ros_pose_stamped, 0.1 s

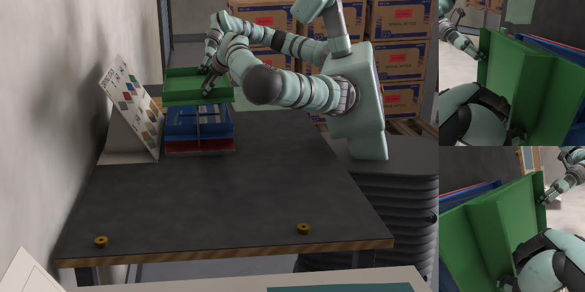R 597 -102 1024, 52 19 -83, -34 94 1, 0, tips 14 32 103, 18 44 103, 5 45 103. L 494 173 1025, 52 19 -83, -34 94 0, 0, tips 15 -33 103, 19 -45 104, 4 -46 103. Base. Camera 44 1509 1444, 27 -88 -39, -96 -28 -3
right_pose: {position: {x: 0.5966, y: -0.1023, z: 1.0243}, orientation: {x: -0.163, y: 0.944, z: 0.052, w: 0.283}}
right_gripper: {position: 0.0004}
right_thumb: {thumb_x: 0.0137, thumb_y: 0.0316, thumb_z: 0.1030}
right_index: {index_x: 0.0180, index_y: 0.0440, index_z: 0.1032}
right_middle: {middle_x: 0.0048, middle_y: 0.0450, middle_z: 0.1028}
left_pose: {position: {x: 0.4943, y: 0.1733, z: 1.0253}, orientation: {x: -0.162, y: 0.943, z: 0.051, w: 0.287}}
left_gripper: {position: 0.0003}
left_thumb: {thumb_x: 0.0148, thumb_y: -0.0329, thumb_z: 0.1027}
left_index: {index_x: 0.0188, index_y: -0.0454, index_z: 0.1037}
left_middle: {middle_x: 0.0042, middle_y: -0.0462, middle_z: 0.1029}
base: {forward: 0.0000, left: 0.0000, turn_left: 0.000}

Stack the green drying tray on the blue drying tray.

right_pose: {position: {x: 0.6012, y: -0.1179, z: 1.0226}, orientation: {x: -0.163, y: 0.943, z: 0.051, w: 0.284}}
right_gripper: {position: 0.0000}
right_thumb: {thumb_x: 0.0166, thumb_y: 0.0572, thumb_z: 0.0901}
right_index: {index_x: 0.0163, index_y: 0.0290, index_z: 0.0952}
right_middle: {middle_x: 0.0044, middle_y: 0.0388, middle_z: 0.0989}
left_pose: {position: {x: 0.4994, y: 0.1576, z: 1.0232}, orientation: {x: -0.162, y: 0.942, z: 0.051, w: 0.288}}
left_gripper: {position: 0.0000}
left_thumb: {thumb_x: 0.0183, thumb_y: -0.0579, thumb_z: 0.0887}
left_index: {index_x: 0.0165, index_y: -0.0299, index_z: 0.0961}
left_middle: {middle_x: 0.0042, middle_y: -0.0404, middle_z: 0.0996}
base: {forward: -0.0001, left: 0.0000, turn_left: 0.000}
